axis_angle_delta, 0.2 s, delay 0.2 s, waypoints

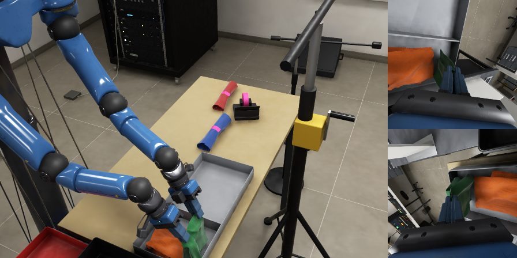R 759 -148 136, 54 11 -83, -84 1 -55, 3. L 755 -45 135, 48 -7 -87, 87 -1 49, 7. Base. Camera 1206 -812 1165, -40 69 -60, 89 46 -6

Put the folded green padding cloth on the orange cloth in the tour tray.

right position: -1.7 0.0 -1.0; rotation: 0.02 -1.00 0.00 2.2; gripper: 0.0
left position: -1.7 0.0 -1.1; rotation: 0.04 -1.00 -0.01 2.4; gripper: 0.6
base: 0.0 0.0 0.0
